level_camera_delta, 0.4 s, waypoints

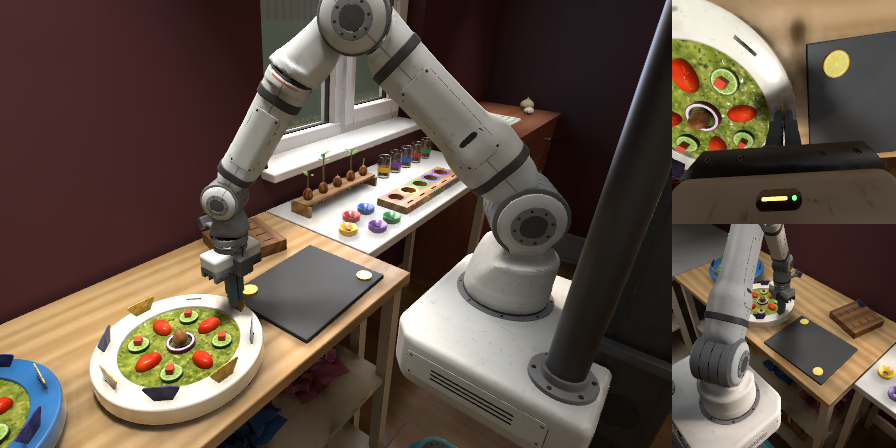R -189 536 706, 1 100 -1, 62 0 78, 2. Base. Camera 1406, 1 45 89, 100 -3 0

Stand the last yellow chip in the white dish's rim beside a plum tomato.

R500500500500499500511 B500500500
